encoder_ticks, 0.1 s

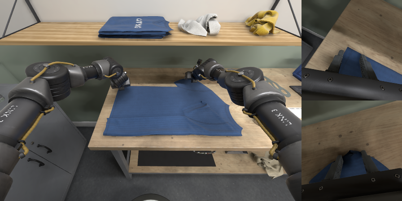R joints 86 11 -126 31 -26 2 -51, 868 -286 171, 71 -1 -70, -2 -100 0, 48. L joints 87 13 -106 60 -54 -29 -32, 775 195 171, 63 16 -76, 25 -97 0, 42. Torso joints 747. Base. Head 0 46. Camera 129 0 697, 70 0 -72, 0 -100 0
3023,2178,620,2397,1747,2074,1462,48,3043,2196,842,2726,1430,1718,1680,42,747,0,0,2048,2047,2570

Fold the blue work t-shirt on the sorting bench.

3015,2167,616,2369,1745,2093,1460,45,3039,2188,844,2708,1434,1729,1674,39,746,0,0,2048,2048,2570
